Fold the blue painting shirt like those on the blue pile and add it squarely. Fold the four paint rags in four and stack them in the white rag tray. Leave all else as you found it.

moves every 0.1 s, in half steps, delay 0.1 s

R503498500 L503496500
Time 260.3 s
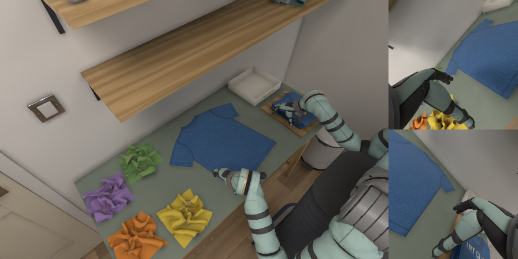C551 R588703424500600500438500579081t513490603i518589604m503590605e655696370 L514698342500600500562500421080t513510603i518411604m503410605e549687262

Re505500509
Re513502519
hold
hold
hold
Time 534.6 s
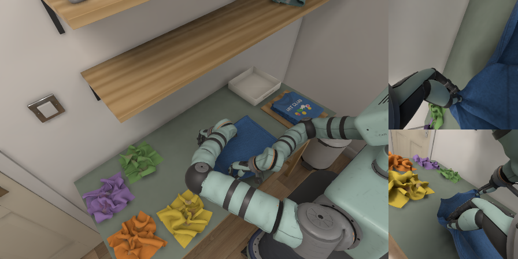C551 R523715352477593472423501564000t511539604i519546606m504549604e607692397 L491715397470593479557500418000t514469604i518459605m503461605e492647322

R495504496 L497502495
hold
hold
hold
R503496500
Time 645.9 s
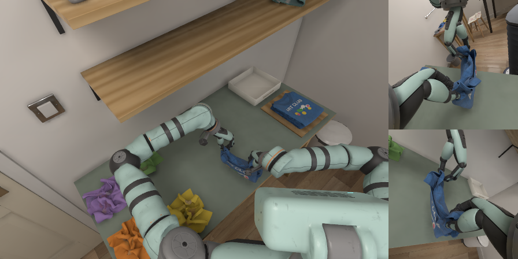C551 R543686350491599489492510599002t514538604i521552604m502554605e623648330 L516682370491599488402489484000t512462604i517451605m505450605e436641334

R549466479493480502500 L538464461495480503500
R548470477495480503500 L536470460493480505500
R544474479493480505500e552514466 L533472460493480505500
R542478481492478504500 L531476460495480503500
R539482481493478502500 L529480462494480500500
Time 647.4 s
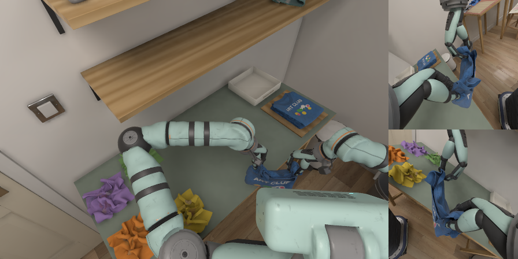C551 R572673338496595470442522578002t514538604i521552604m502553605e653651308 L539670342496595470424478439000t512462604i517451605m505450605e448621338

R500498497498498499500
hold
R498496499500500500500
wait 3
R497498497 L497498497
hold
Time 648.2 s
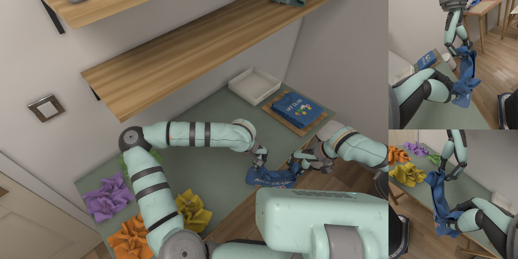C551 R572673338496595469441523578002t514538604i521552604m502553605e653651308 L539670342497595469424478439000t512462604i517451605m505450605e448621338

hold
hold
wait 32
B501498502
B503493505
B506487508
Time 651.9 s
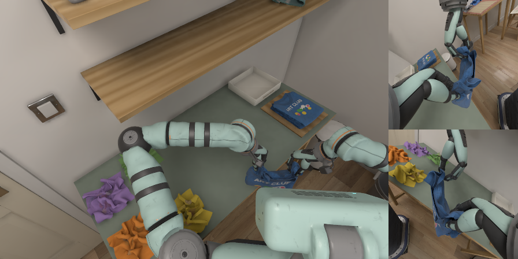C551 R572673338497595469441523577002t514538604i521552604m502553605e654651309 L538670342497595470424478438000t512462604i517451605m505450605e448621338

B508482511
B510477514
B513472517
B516467521
B517463524
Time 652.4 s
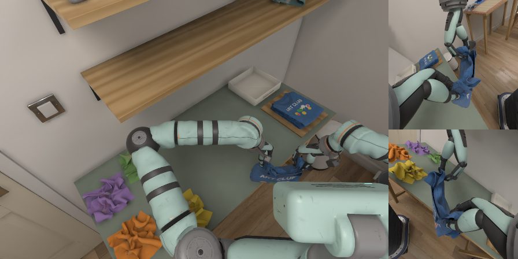C551 R580673344498595469437523574002t514538604i521552604m502553605e664651322 L546670346498595469428478434000t512462604i517451605m505450605e457621337

B519458526
B522454529
B524451532
L504498501499500502500 B525448533
B526444535
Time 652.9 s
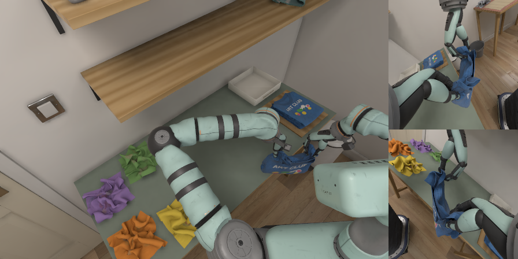C551 R594673358502595469429523567002t514538604i521552604m502553605e681651346 L561670357502595469436478427000t512462604i517451605m505450605e474621338

B528442537
B529440539
B530438539
B531437540
B531436541
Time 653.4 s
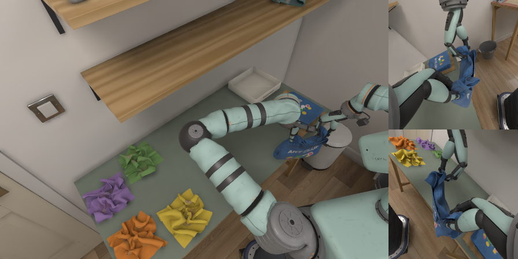C551 R612673379506595470420523556002t514538604i521552604m502553605e699651381 L579670373506595469447477418000t512461604i517451605m505450605e496621342

B531435542
B532435542
B532435541
B531436540
B530438540
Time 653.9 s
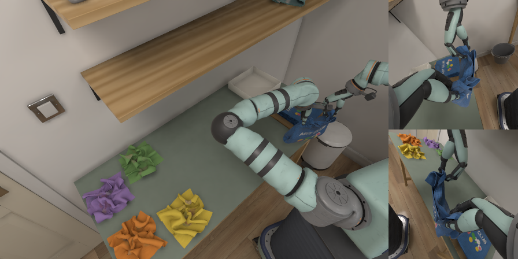C551 R627673405511595471412523542001t514538604i521552604m502552605e713651420 L595670394511595471461477411000t511461604i517451605m505450605e518621350

L498496496 B529439539
B528441537
B527444536
B526447534
B524450532
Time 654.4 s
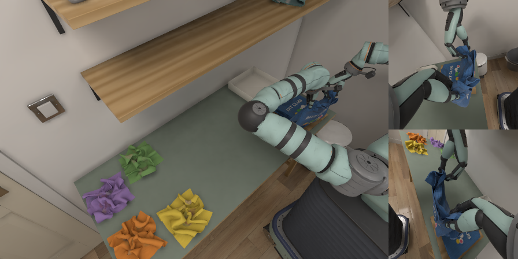C551 R636673430515595473407523529001t515538604i521552604m502552605e719651457 L607670414515595473474477406000t511461604i517451605m505449605e537621359

B522453530
B520457527
B518462524
B516466521
B514471519
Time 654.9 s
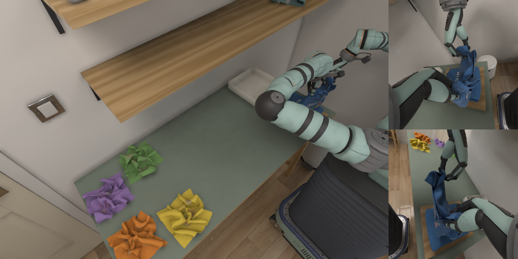C551 R641674450518595474405523519001t515538604i521552604m502552605e721651483 L614670430518595474484477404000t511461604i517451605m505449605e549621368

B511476516
B509481512
B506486508
B504491505
hold
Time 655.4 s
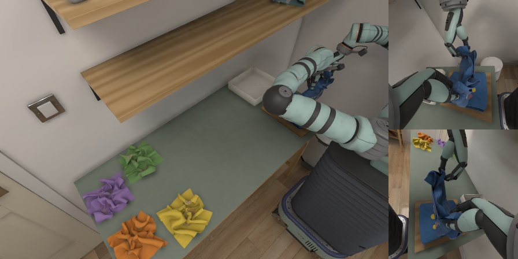C551 R642674459519595475404523514001t515538604i521552604m502552605e720651495 L616670438519595475489477403000t511461604i517451605m505449605e554621372

hold
hold
hold
hold
hold
